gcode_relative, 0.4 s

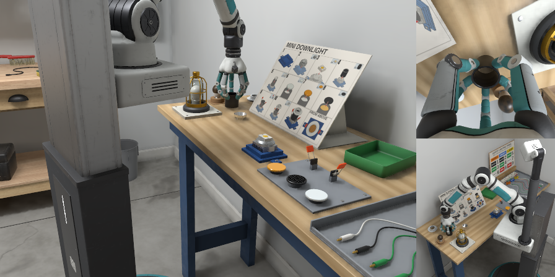R 576 207 55, 0 0 -100, 1 100 0, 51, tips 0 -33 146, 31 -11 146, 20 27 147, -20 27 146, -31 -10 147. Base. Camera -349 -864 405, 56 75 -36, 80 -60 0

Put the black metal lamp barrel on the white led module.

G91 G1 X-22.8 Y-41.2 Z26.1 A0.4 B0.3 C4.2 S35.8
